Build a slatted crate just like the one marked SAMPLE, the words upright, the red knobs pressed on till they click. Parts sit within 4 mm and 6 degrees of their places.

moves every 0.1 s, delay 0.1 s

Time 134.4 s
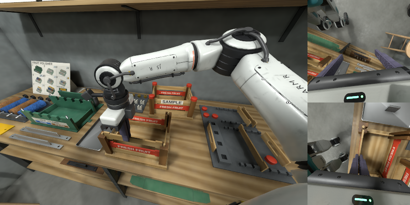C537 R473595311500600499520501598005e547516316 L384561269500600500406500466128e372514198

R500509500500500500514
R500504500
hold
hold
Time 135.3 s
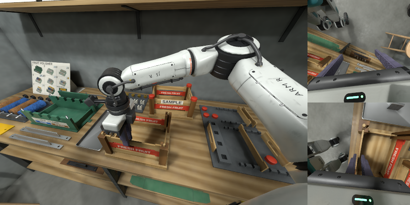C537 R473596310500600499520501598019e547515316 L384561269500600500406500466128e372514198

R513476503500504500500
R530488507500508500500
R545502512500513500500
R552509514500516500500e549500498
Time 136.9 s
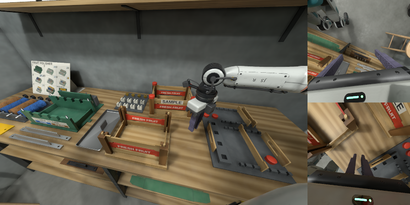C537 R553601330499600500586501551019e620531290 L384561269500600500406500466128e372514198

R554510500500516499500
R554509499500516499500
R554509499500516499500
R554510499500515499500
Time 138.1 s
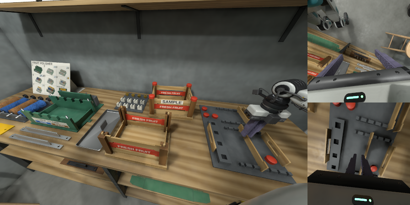C537 R621613329499600500599501485019e634553255 L384561269500600500406500466128e372514198

R514502500500504499500e500502498
R506501501
hold
hold
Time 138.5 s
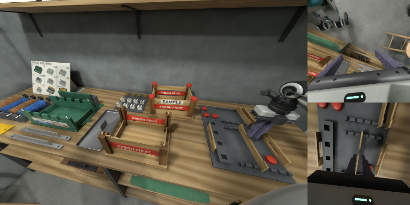C537 R626614329499600500598501480019e634553254 L384561269500600500406500466128e372514198

hold
hold
R499506500500501499500
R499512500
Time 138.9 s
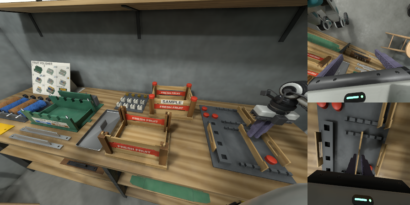C537 R626614329500600500598500479019e634553254 L384561269500600500406500466128e372514198

R499516500500500499500
R500517500
R500513500
R500508500
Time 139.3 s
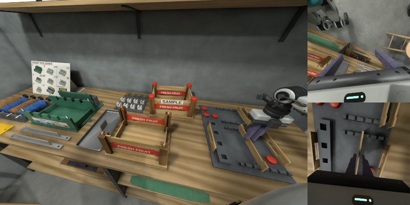C537 R626621329501600500598499479019e634552254 L384561269500600500406500466128e372514198

R500504500
hold
hold
R500500500500500500481
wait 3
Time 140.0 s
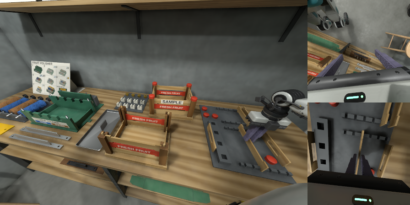C537 R626623329501600500598499479019e634552254 L384561269500600500406500466128e372514198

hold
hold
hold
hold
hold
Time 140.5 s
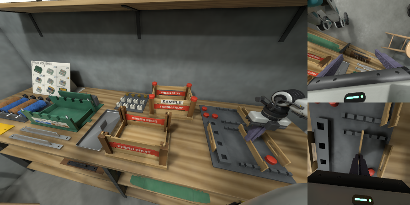C537 R626623329501600500598499479005e634552254 L384561269500600500406500466128e372514198

hold
R500492500
R499484500
R499479499e499504501
R497477500
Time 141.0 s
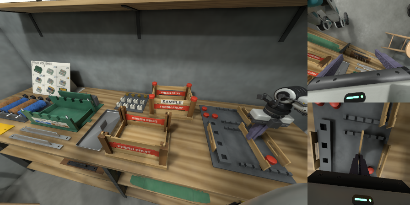C537 R625617329501600500598499479005e634553254 L384561269500600500406500466128e372514198

R484476503500495500500
R468477506499490500500
R458480508499487500500
R453483509500485500500
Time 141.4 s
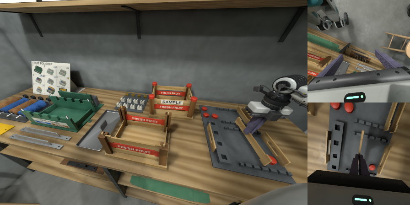C537 R613607331501600500600499492005e634550260 L384561269500600500406500466128e372514198

R452485508500484501500
R451485508500484501500
R451485509500485501500
R451484509500485501500
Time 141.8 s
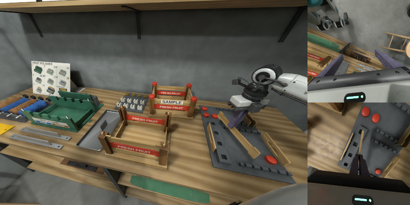C537 R591600335501600500599499516005e631542271 L384561269500600500406500466128e372514198

R451484509499485501500
R452485509500485501500
R452485509500485501500e479474530
R451484508500485500500e475474531
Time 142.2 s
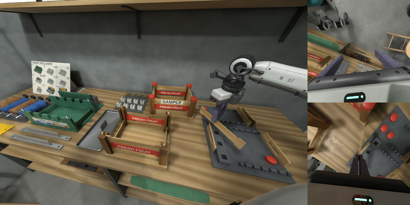C537 R570593339501600500592499539005e622531286 L384561269500600500406500466128e372514198

R451483509500485500500e472476530
R452485508500484501500
R452484509500484501500
R452485509500485501500
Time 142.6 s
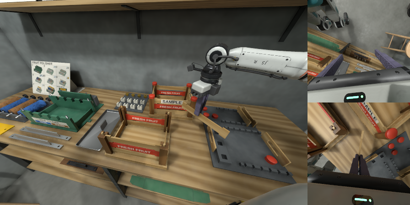C537 R548586342501600500580499560005e608521299 L384561269500600500406500466128e372514198

R451486509500485501500
R451487509500485501500
R450489509501484500500e458486519
R450492509501484500500e457490517
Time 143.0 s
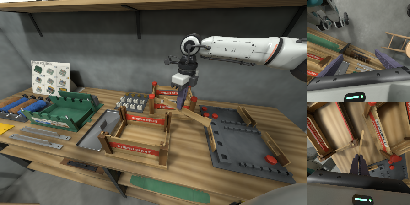C537 R526580346501600500564500577005e590515309 L384561269500600500406500466128e372514198

R450495509500484501500e456494515
R449497509500484501500
R449498510501484501500
R450498510501484501500
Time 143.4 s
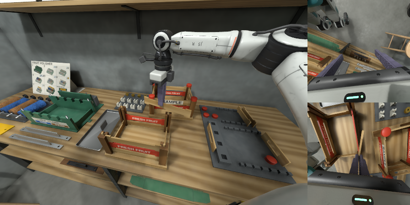C537 R503579350501600499543500590005e569514315 L384561269500600500406500466128e372514198

R452498509501485501500
R456499508501486500500
R467505507501490500500
R478512505501493501500
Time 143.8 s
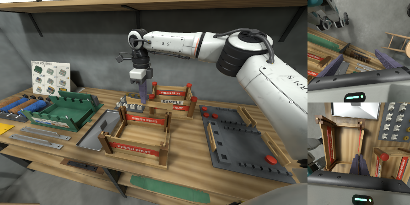C537 R485579354501600500523500597005e549516316 L384561269500600500406500466128e372514198

R489513503
R497510501
R500505500500500500500
hold
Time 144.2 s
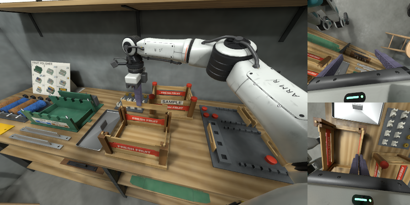C537 R482584354500600500520500598005e546519317 L384561269500600500406500466128e372514198

hold
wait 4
R501505501
R501510501500500501500
R501510500
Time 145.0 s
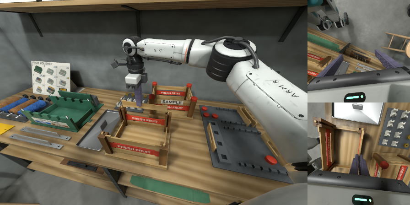C537 R482585355500600500520500598005e547520317 L384561269500600500406500466128e372514198

R500507500
R500505500
hold
hold
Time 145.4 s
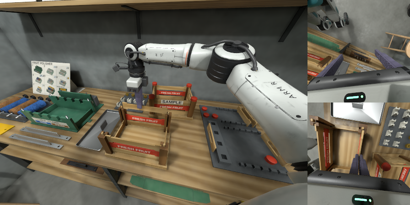C537 R482588355499600500520500598005e548521317 L384561269500600500406500466128e372514198

hold
R500507500
R500516500
R500520500
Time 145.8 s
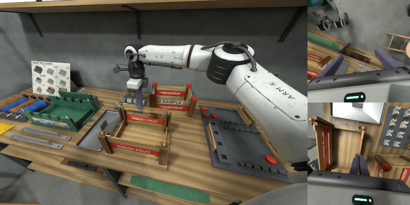C537 R482591355500600500520500598005e548522318 L384561269500600500406500466128e372514198

R500519500
R500515500
R500509501500500500514
R500504500
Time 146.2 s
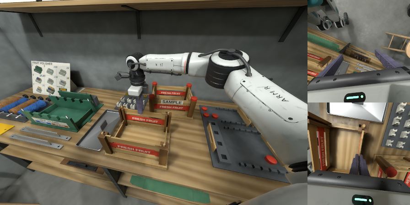C537 R482598355500600500520500598005e548525319 L384561269500600500406500466128e372514198

R500502500
hold
hold
hold
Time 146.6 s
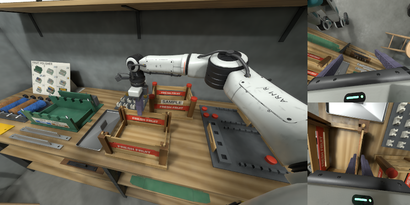C537 R482598355500600500520500598019e548526319 L384561269500600500406500466128e372514198

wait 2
R500491500
R501482500
R503475500500501500500
R509473501500503500500e506484497
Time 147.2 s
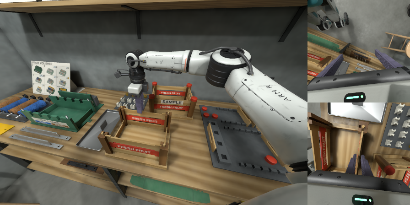C537 R482592355500600500521500598019e548522318 L384561269500600500406500466128e372514198

R526483503501507500500e523486499
R544495504501511499500e542492499
R552500505501513500500e547495498
R552501506501514500500
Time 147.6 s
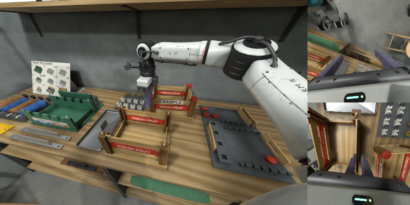C537 R499587356500600502535498594019e564518317 L384561269500600500406500466128e372514198

R552501506501514500500
R552502505501514499500
R552504505502514499500
R552506505502514500500
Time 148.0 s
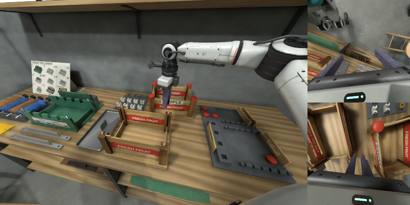C537 R522588359500600505555496584019e584518313 L384561269500600500406500466128e372514198

R552507506501514500500
R551509506501514500500
R551510505501514500500e532506483
R551510505501513500500
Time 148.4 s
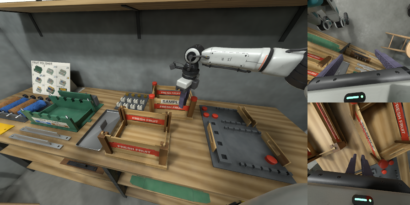C537 R545592361501600507571495570019e600522306 L384561269500600500406500466128e372514198

R551510506502513500500
R552511506502514500500
R551510505502514500500
R551510505502514500500
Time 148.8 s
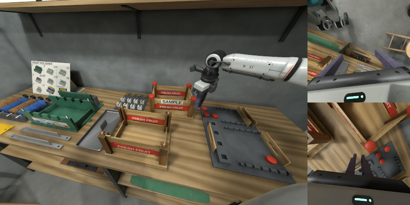C537 R568596364501600510584494553019e612527297 L384561269500600500406500466128e372514198

R551510506502514500500
R552510506502513501500
R551510505502513501500
R551510505502514501500e511506487
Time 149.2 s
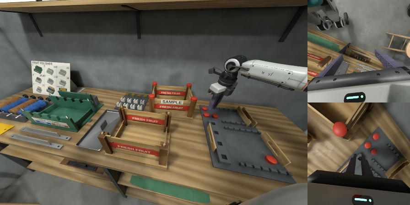C537 R591601366502599512594494534019e620533289 L384561269500600500406500466128e372514198

R551510506502514501500
R551510506502514501500
R551510505502513501500
R551510506502513501500
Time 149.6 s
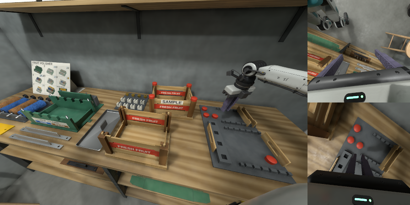C537 R614606368502599514599496514019e624536285 L384561269500600500406500466128e372514198

R551510506503514501500
R551510505503514501500
R549510505502513501500
R545509506502512500500
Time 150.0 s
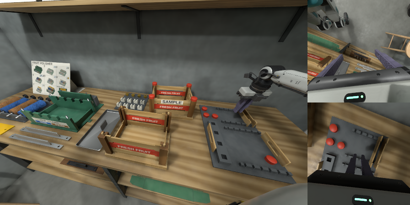C537 R636610371503599517600499492019e623537286 L384561269500600500406500466128e372514198

R538507505502510500500
R529505504502507500500
R520503503501505500500
R512502502501503500500
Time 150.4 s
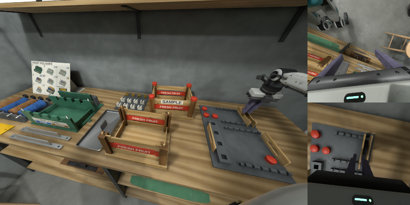C537 R650613372504598518598500480019e620538291 L384561269500600500406500466128e372514198

R505501501
hold
R501500500500501500500
hold
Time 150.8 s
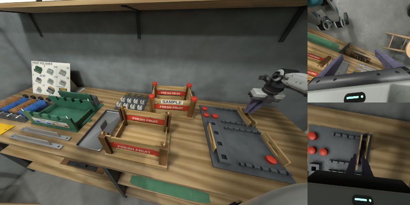C537 R651613373504598519598500479019e619538291 L384561269500600500406500466128e372514198

hold
R500507500
R500514500
R500518501
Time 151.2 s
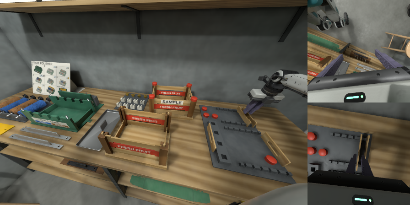C537 R651616372504598519598500479019e619540292 L384561269500600500406500466128e372514198

R500518501
R500513500
R500508500
R500504500
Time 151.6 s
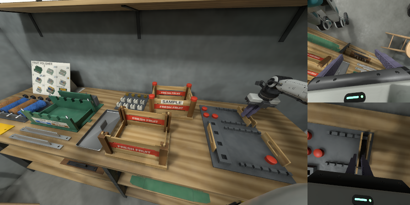C537 R651622373504598519598500479019e618542293 L384561269500600500406500466128e372514198

hold
hold
R500500500500501500481
R500500500
hold
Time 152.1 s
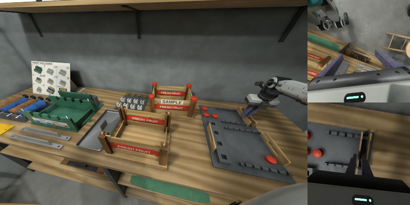C537 R651622373504598519598500478017e618542293 L384561269500600500406500466128e372514198

hold
hold
hold
R500492500
R500483500e502490498 Le500500499
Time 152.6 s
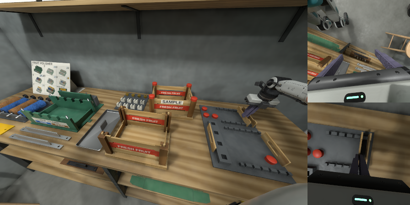C537 R651622373504598519598500478005e618541293 L384561269500600500406500466128e372514198

R498476500
R493473498
R478475495
R462478493
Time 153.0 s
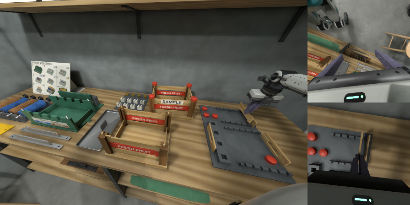C537 R649611372504598519597500478005e622537287 L384561269500600500406500466128e372514198

R453480491
R451480490
R450480490499499501500
R449481490
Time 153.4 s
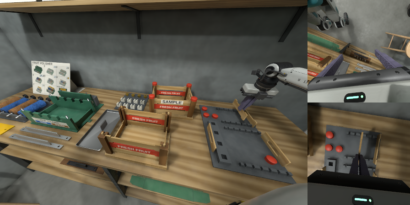C537 R628602368505598519598500478005e627537280 L384561269500600500406500466128e372514198

R449481490
R449480490
R449480490
R449481491
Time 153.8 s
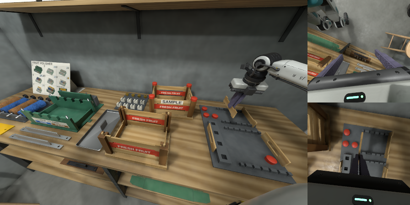C537 R606593364505598519598500478005e626536281 L384561269500600500406500466128e372514198

R449481491e491485512
R449481490
R450479490
R450481490
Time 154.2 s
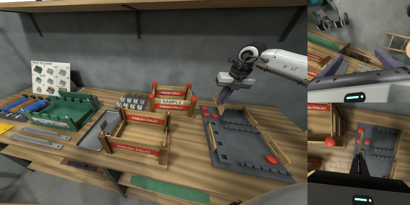C537 R584584360504598519598500478005e622529287 L384561269500600500406500466128e372514198

R449484490
R448488490
R448492490
R447496490e475481519
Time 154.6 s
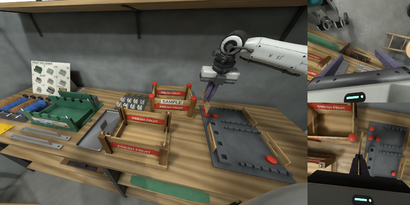C537 R561577355505598519598500478005e613522295 L384561269500600500406500466128e372514198

R446499490e471481520
R446499490e468484520
R447500490500499500500e466486519
R447500490e463487518
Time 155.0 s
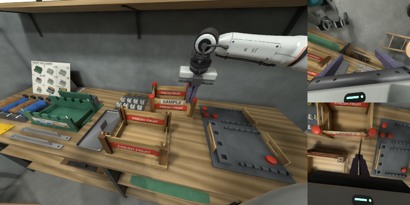C537 R537577351505598519598499479005e598514304 L384561269500600500406500466128e372514198

R446500490e461488517
R446500490e460489514
R446500490
R447500490
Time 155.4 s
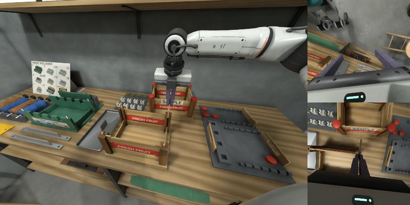C537 R513577346505598519598499479005e579509311 L384561269500600500406500466128e372514198

R447499490
R447499490
R446500490
R447500490
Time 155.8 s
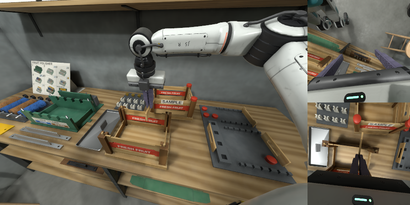C537 R489577342505598518598499479005e556508314 L384561269500600500406500466128e372514198

R447500490
R447500490501499501500
R448500490
R451500491
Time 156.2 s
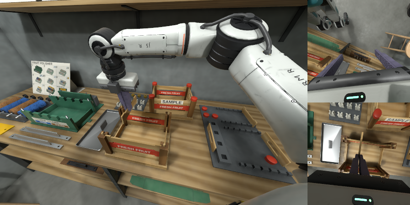C537 R466577337505598518598499480005e533510310 L384561269500600500406500466128e372514198

R461505493
R473512496
R486513499
R496511500
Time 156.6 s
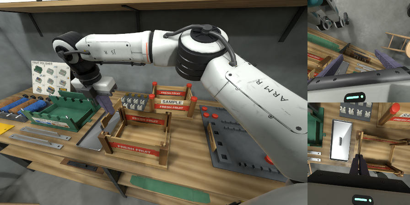C537 R450580334505598518598499480005e521514306 L384561269500600500406500466128e372514198

R500506500
R500502501
hold
R500500500
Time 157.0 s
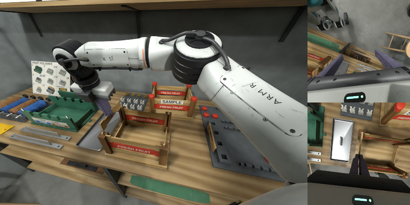C537 R450583334504598519598500480005e521515306 L384561269500600500406500466128e372514198

hold
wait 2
R501503501
R501507501
R500509501
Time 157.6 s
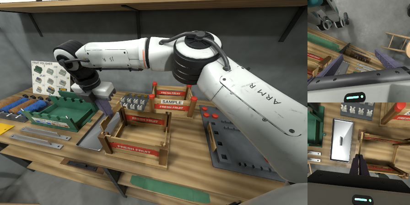C537 R450584334504598519598500480005e521516307 L384561269500600500406500466128e372514198

R500508501
R500506500
R500504500
R500502500
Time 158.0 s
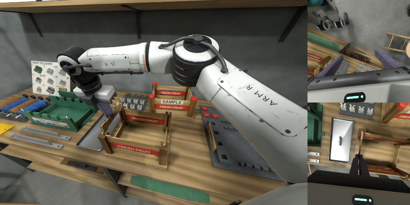C537 R450587335504598519598500480005e521517307 L384561269500600500406500466128e372514198

hold
hold
R500510500
R500520500e500506502
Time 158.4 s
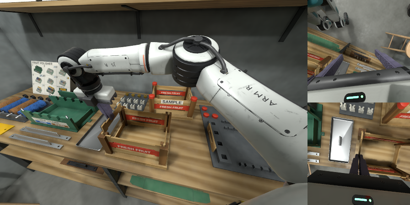C537 R450589335504598519598500480005e521518307 L384561269500600500406500466128e372514198

R500530500e499511503
R500535500e499513503
R500533500e500516504
R500527499e499514503
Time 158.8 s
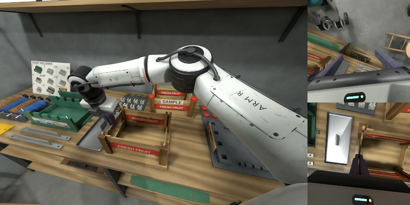C537 R450603335504598519598500480005e520524309 L384561269500600500406500466128e372514198

R500519500
R500511500500500500514
R499505500
hold
